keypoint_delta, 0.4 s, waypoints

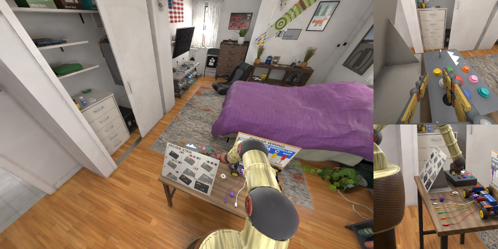R 120 926 647, -72 53 45, 51 -3 86, 41. Base. Camera 1022, 0 65 76, 100 0 0

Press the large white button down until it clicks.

R499516496498502494503504501 B500500500
